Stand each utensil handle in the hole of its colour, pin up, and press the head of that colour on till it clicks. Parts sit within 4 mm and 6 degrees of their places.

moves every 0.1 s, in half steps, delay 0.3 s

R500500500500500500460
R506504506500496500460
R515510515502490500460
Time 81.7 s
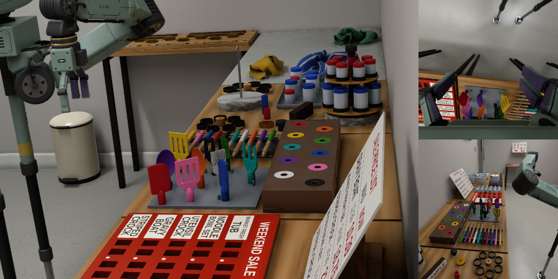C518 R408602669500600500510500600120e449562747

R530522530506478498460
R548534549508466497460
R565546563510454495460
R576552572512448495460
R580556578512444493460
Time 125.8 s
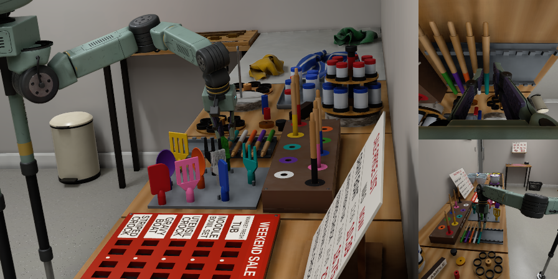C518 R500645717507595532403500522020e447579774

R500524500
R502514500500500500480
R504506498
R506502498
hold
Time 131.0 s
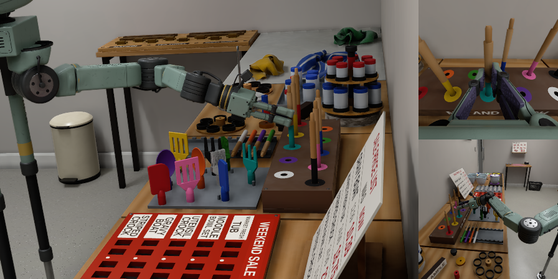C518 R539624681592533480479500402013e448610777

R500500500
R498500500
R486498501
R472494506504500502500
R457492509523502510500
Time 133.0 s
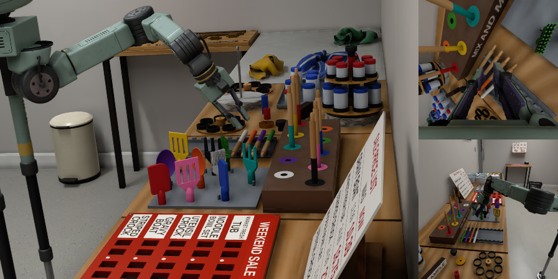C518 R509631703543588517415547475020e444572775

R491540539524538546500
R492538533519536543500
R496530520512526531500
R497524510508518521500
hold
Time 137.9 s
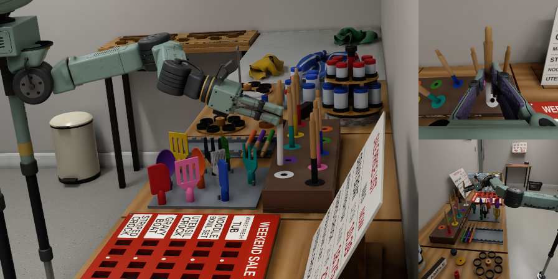C518 R529609634592534482480502402013e457589734

hold
R500506500502500500500
R498512500
R498518500
R500520500
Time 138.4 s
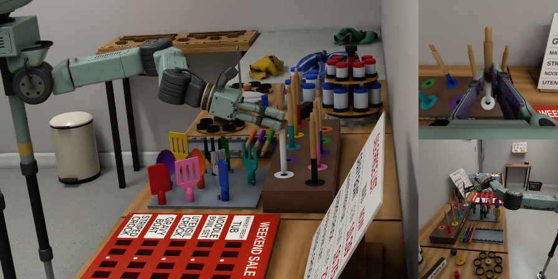C518 R529611633593533480479500402013e457590735

R500526502
R500534500e500502500
R500542500e500492494
R500540500e500496496
R500530500
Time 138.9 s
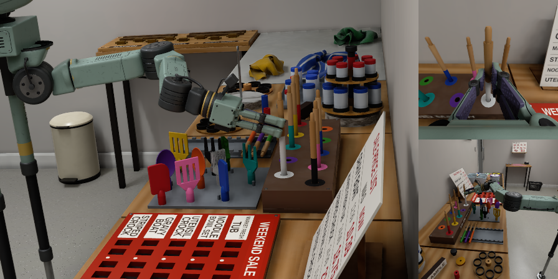C518 R529617633593533481479500402013e458592735

R500522500
hold
hold
hold
R500500500500500500510
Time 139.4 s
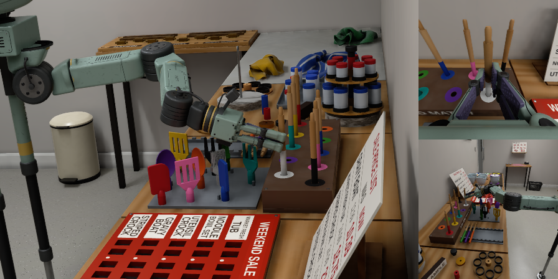C518 R529624633593533481479500402013e458593734

R500500500500500500507
hold
hold
R492500503
R478498506
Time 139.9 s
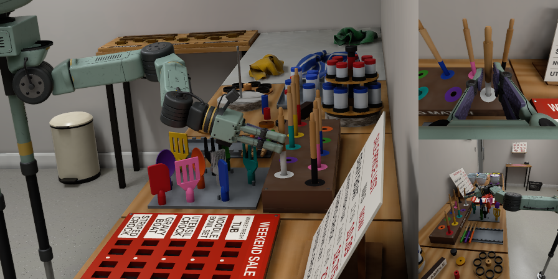C518 R529624633593533481479500402020e458593734

R453494510512502505500
R425490514531504514500
R402486528546508521500
R393484544556510526500e485422515
R403484568560514530500
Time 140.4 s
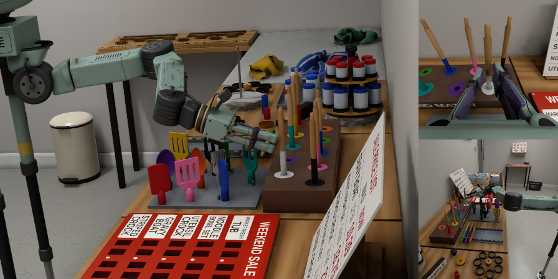C518 R520623635591538482478509403020e457589736

R425480590561518533500
R450480612561522535500e476446574
R479480624559524538500e480478584
R503484624555526540500e480490582
R522486625551528540500e475484572
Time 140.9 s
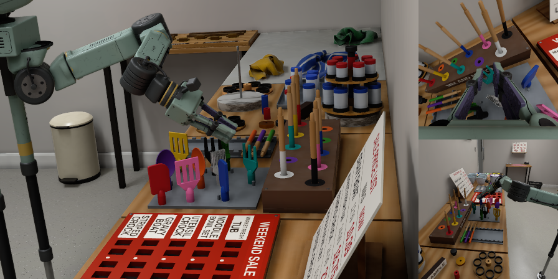C518 R499618655577563496458547422020e453571747

R529488624547532543500e475482562
R536494626546534545500
R537508622542536545500
R537526620540538545500
R532548606534540548500
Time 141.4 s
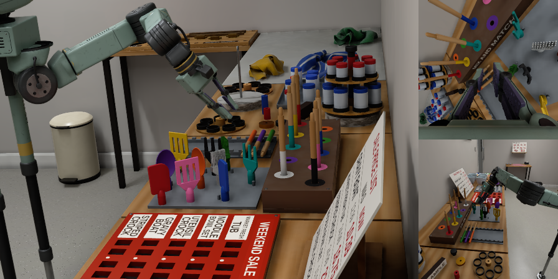C518 R504615686553584512424553462020e447568765

R527574592532540550500
R519592569528540548500e517536489
R511602543522538546500e524540474
R506588524515532537500e524540472
R501562508510522525500
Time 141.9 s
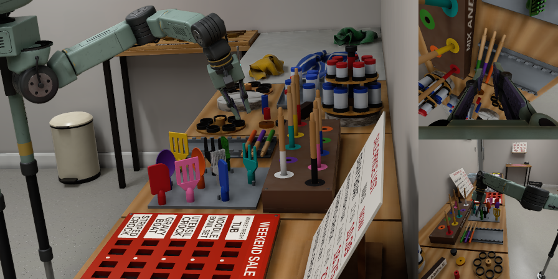C518 R512629711522594526402521505020e448574769

R500534502505512512500
R498514500502504504500
hold
R500498500500500500500
hold
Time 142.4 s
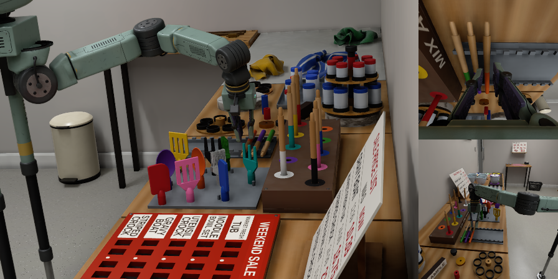C518 R513644714507595532403500523020e451581764

hold
R500506498
R500514498
R502524498
R502530500
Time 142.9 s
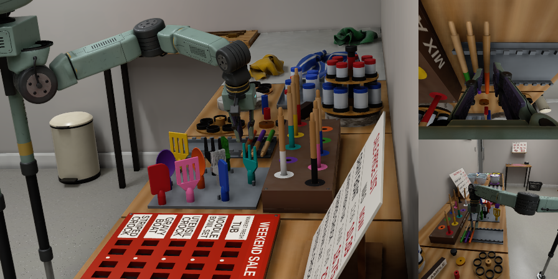C518 R513644714507595532403500523020e451581764

R500528500
R500522500500500500480
R502510500
R506502500
hold
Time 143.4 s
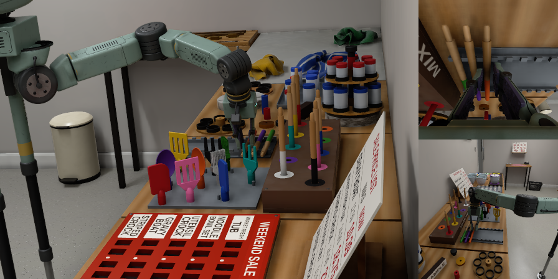C518 R513650714507595532403500523019e452584764

hold
hold
R502486500500498498500
R502472500498494494500
R504456500493484481500
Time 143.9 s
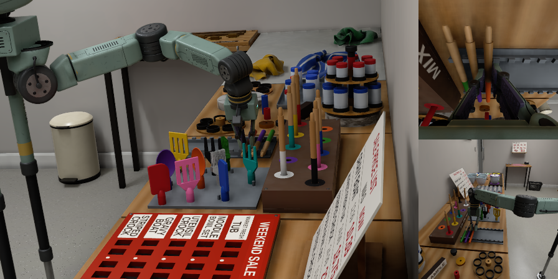C518 R514651714507595532403500523013e452584764

R508448501487474467500
R516442505483466457500
R523440506476462454500
R529440508472460452500
R531442508468460452500
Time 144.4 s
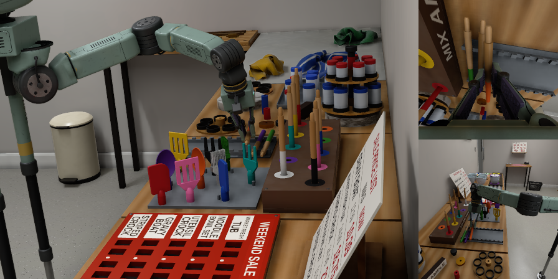C518 R516640714522594526402521505013e448578770

R533442508464462455500
R535444509463464457500e473506546
R537446509459464457500
R539448509457466459500
R541450509453470461500
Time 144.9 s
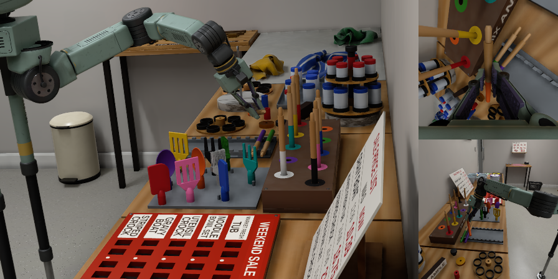C518 R524625716551585512423552463013e441574783

R545452507451472462500
R548460504449474464500
R554466502447476466500
R558472502443478466500
R562480499441482468500
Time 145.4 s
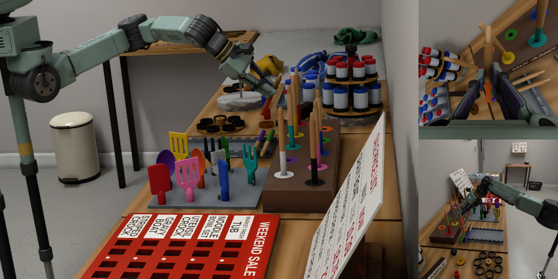C518 R535612717575566498456547424013e437582792

R564488495442486470500
R566496491444488472500
R577508488456492479500
R583518486477496488500
R569518487492500495500
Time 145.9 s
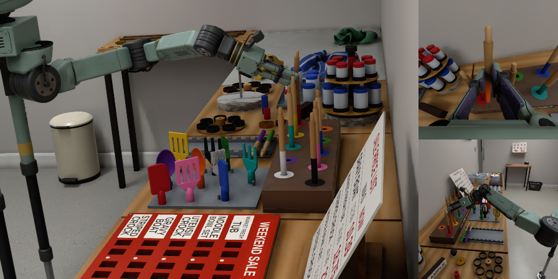C518 R551607716590540483478509403013e438603794

R543512491
R522506496
hold
R500502498
hold
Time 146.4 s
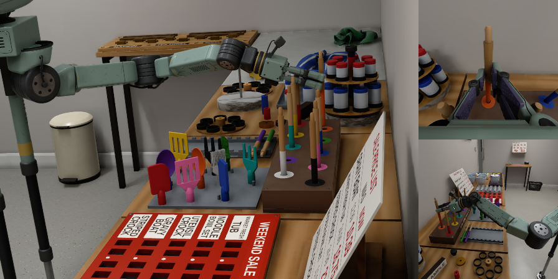C518 R565610714592533480479500402013e443610785

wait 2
R500504498
R500510498
R500516498
R500520500
R500528500e496512502
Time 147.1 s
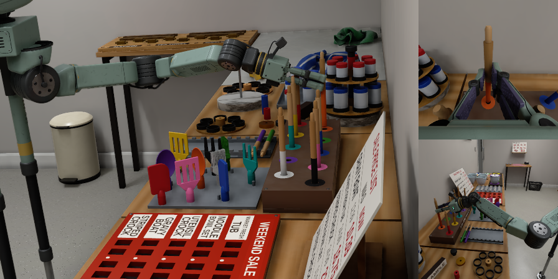C518 R565612713592533480479500402013e443610785

R500536500
R500540500
R500540500
R500530500
R500520500
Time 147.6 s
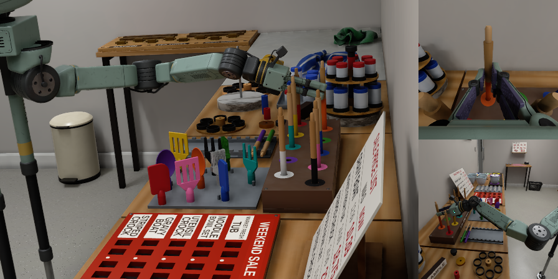C518 R565619713592533480479500402013e443614785

R500510500
hold
hold
R500500500500500500510
R500500500500500500507
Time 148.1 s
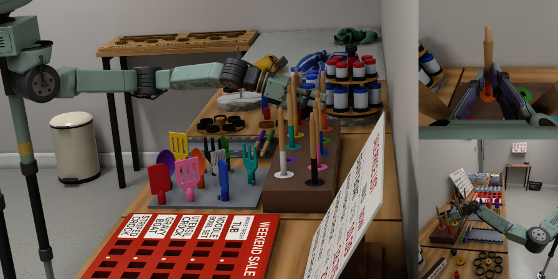C518 R565624713592533480479500402013e442618785

hold
hold
R498500500
R486498503
R470494506506500502500
R457492509523502510500e490456527
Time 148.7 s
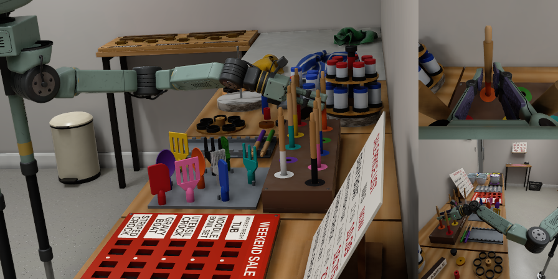C518 R565624713592533480479500402020e442618785

R449492510539506517500e494420527
R443492510554510524500
R441494511558514530500
R438496509561518533500
R438496507559520536500
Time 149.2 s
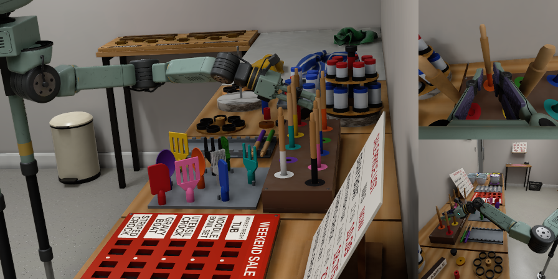C518 R556622715589542485476517404020e440605790

R438498503557524538500
R438500499555528538500
R439504495551530540500
R439508489549532542500
R442516482545534543500
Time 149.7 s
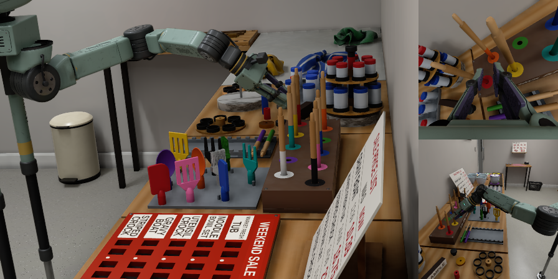C518 R540622717573569500451552429020e440582788

R448524480541534543500
R456536481540536547500
R465544485536538547500
R473554488532538548500
R481558491528538548500
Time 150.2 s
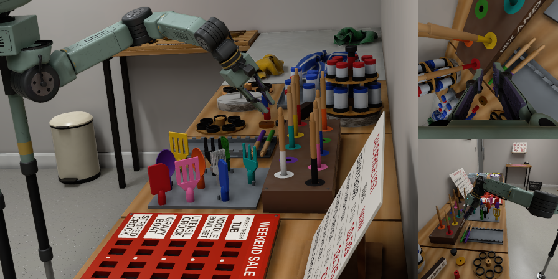C518 R526626714547587515418549471020e444573776

R488556495524538548500
R492548499517534543500
R494538500513526533500
R498526500507516519500
R500514500503508510500
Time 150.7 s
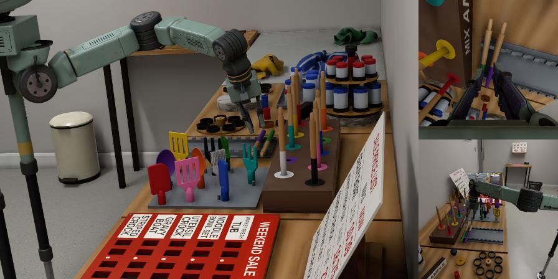C518 R520639712516595528402513512020e452578762

hold
hold
hold
R500506500
R498514500
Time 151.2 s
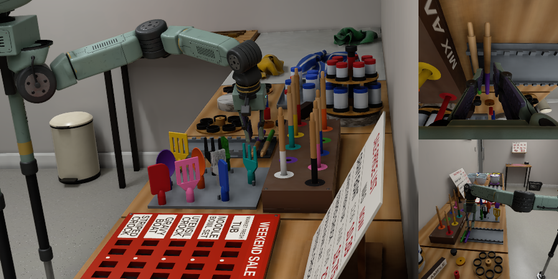C518 R520644712507595532402500522020e453581758

R498524500
R500530500
R500528500
R500520500500502498480
R504508500
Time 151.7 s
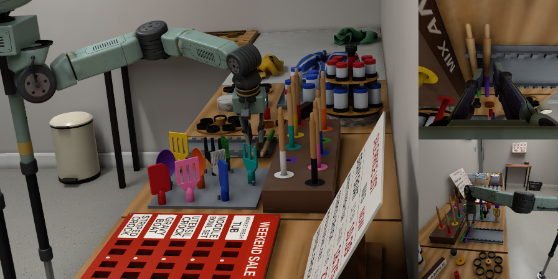C518 R520648712507595532402500522020e454583759

R506502500500500500500
hold
hold
R500500500
hold
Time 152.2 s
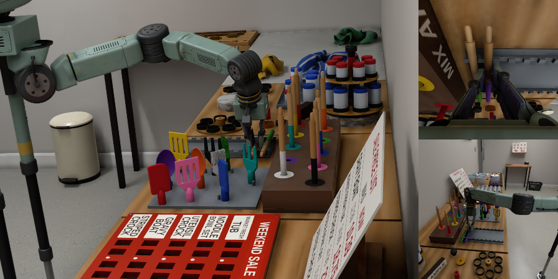C518 R520651712507595532403500522013e454584758

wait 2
R500486500500498498500
R502470498498496494500
R503454490493486481500
R506446479487474467500
R511442463481464455500
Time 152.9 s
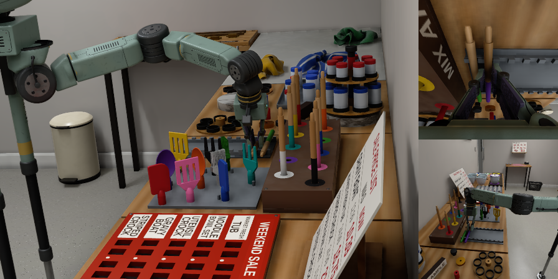C518 R520649712508595531402501522013e453582759

R514442453476460452500e485474519
R516446445472460452500e489482513
R516450443468460454500
R518452440464462455500
R517454439460462455500
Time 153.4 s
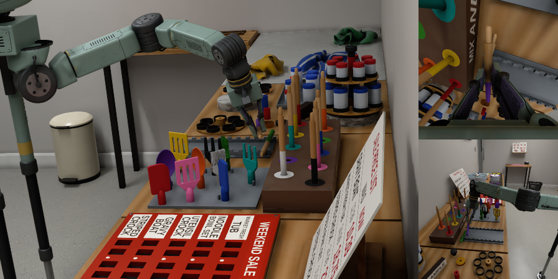C518 R523635704532592522406534492013e450575764

R517454437456464455500
R517458437455466459500
R517460437453470461500
R517460435449472462500
R517460435445474464500
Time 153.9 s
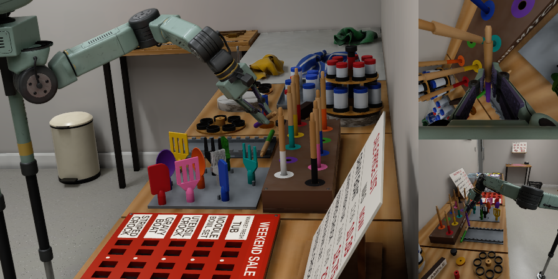C518 R527623688561579508434556449013e449573764

R517460435443476466500
R517462433443480466500
R517466433441482468500
R517476435444488472500
R516486443448490476500
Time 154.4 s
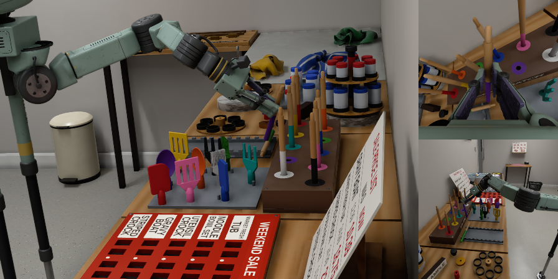C518 R530614673580560494463541416013e451578762

R509504461463494483500
R505516482477496490500
R502516496490500495500
hold
hold
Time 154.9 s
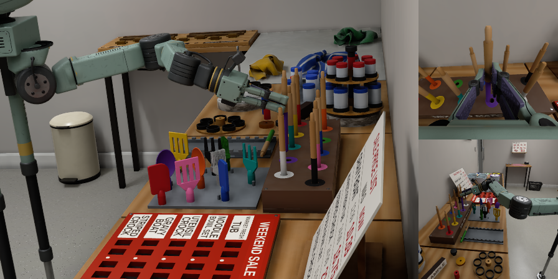C518 R534609658592535481479503402013e455592757

hold
R500504500
R500510500
R500516500
R500520500
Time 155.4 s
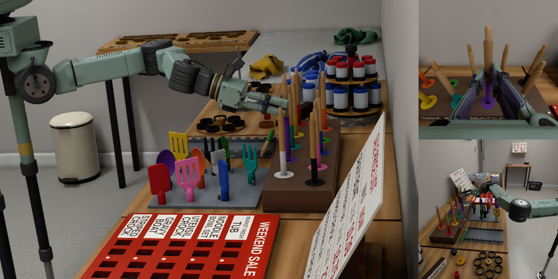C518 R534611657592533480479500402013e455594757

R500528500
R500536500
R500542500
R500540500
R500530500
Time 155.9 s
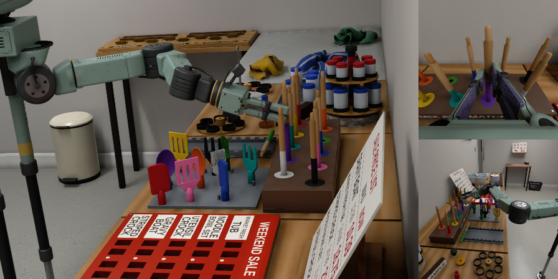C518 R534617657592533480479500402013e456597757

R500520500
R500510500
hold
R500500500
hold
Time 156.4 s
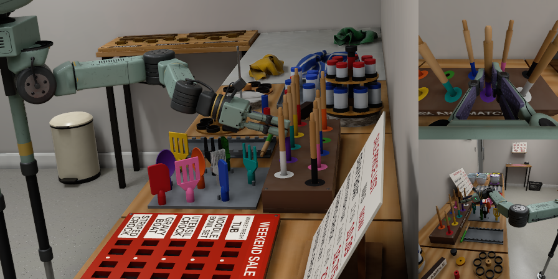C518 R534624657592533480479500402013e456602757

R500500500500500500510
R500500500500500500507
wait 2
R498500502
R486498503
R470494506504500504500
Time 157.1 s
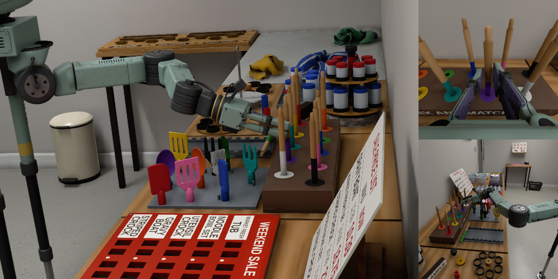C518 R534624657592533480479500402020e456602757

R453492510521502510500
R439490515541506517500e498434498
R434494523554510524500e494418500
R436498535560514528500e488414505
R448504550561518531500
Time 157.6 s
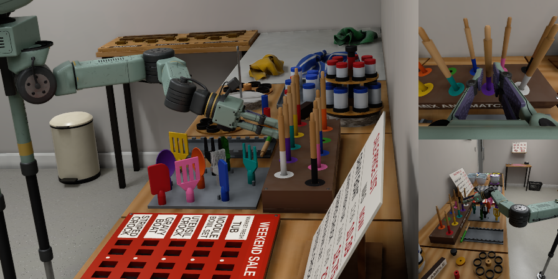C518 R527623659591538483478508403020e455595759

R463512561559520534500
R481518570557522536500
R497522572555526538500
R509524571551528540500
R517526571549530540500
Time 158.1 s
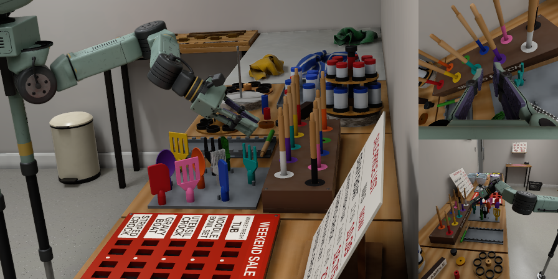C518 R514624671577564497458547423020e451578762

R521528569545534543500
R523526564541536543500
R525528566540538545500
R525528564536538545500
R525530564532540548500
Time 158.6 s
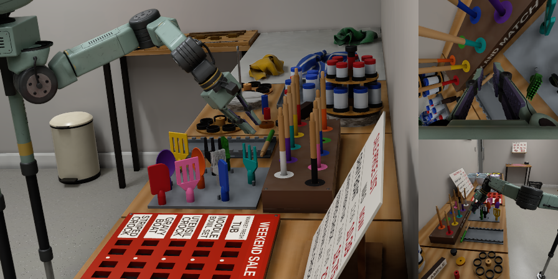C518 R518630689552585512424552462020e450574764

R525532562530540548500
R522534554523540544500
R518536547519536541500
R513530533512526531500
R505524518508518521500
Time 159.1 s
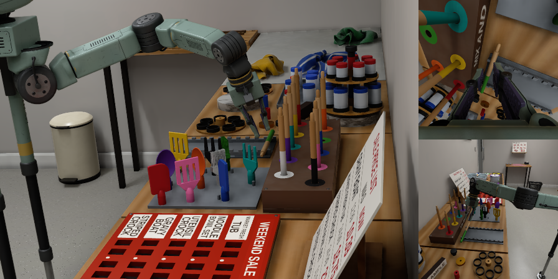C518 R525638705522594526402521505020e453578757

R503514508
hold
hold
hold
R500506500
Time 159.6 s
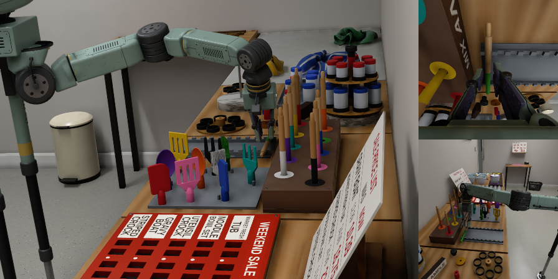C518 R527644711507595531403500523020e455582752

R500512500
R500524500
R502530500502500500500
R500528500
R500520500
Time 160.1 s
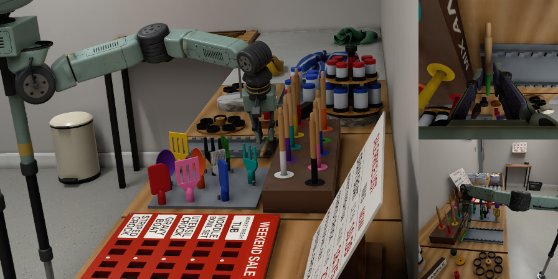C518 R527646711508595531403500522020e455583752

hold
R500504500
hold
R500500498500500500480
hold
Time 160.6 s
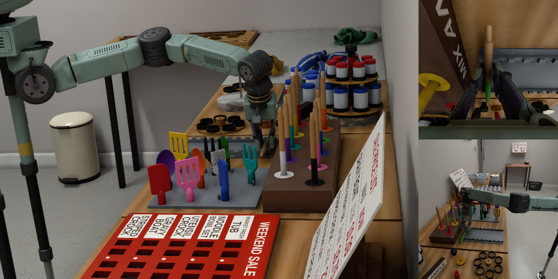C518 R527651711508594532403500522020e455585752

R500500500
hold
hold
hold
hold
hold
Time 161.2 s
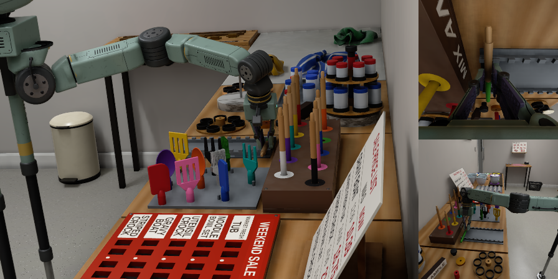C518 R527651711508594532403500522013e455585752

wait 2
R500486500498498500500
R500470500498496494500
R500454498493486481500
R498446494487474467500
R495438490481464457500
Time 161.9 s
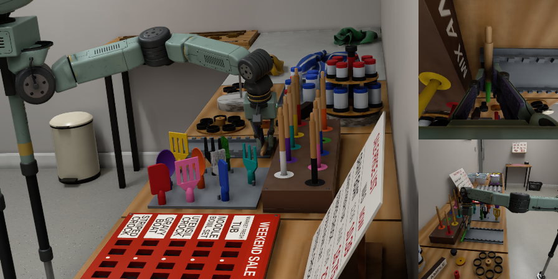C518 R527648711508595531402502521013e455584752

R493434488478462454500e472464560
R489434485472460454500
R489436481468460454500
R487436481465462457500
R486436479463464457500
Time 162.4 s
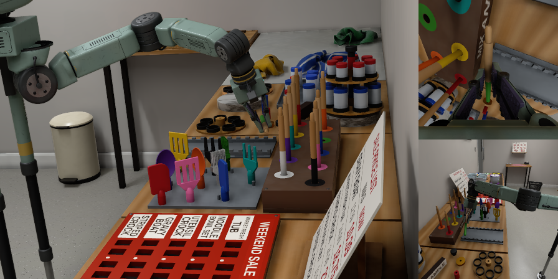C518 R525632708535591521408537489013e449575767

R490436477459464457500
R498438474457466459500
R516444471453468461500
R534454471451472464500
R550468472447474466500
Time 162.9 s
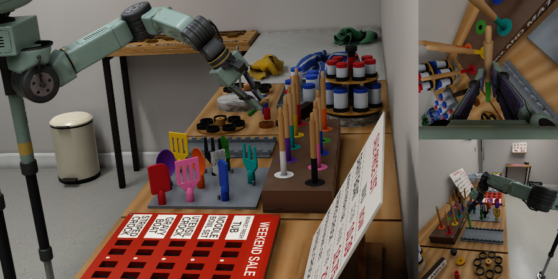C518 R523616702563578507437556446013e442569778

R558478476445476466500
R565490479443480466500
R567496481441482468500
R569504485440486470500
R569506485442488472500
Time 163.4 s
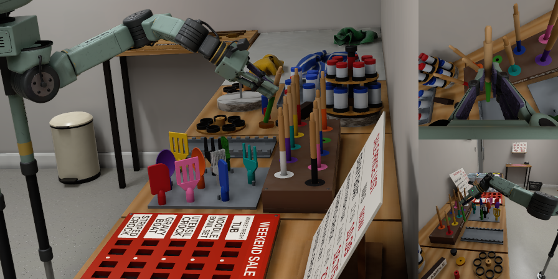C518 R535608695582556492467535412013e443579781

R579512484458492479500
R585516484477496488500
R573514484492500495500
R547510490
R522504496
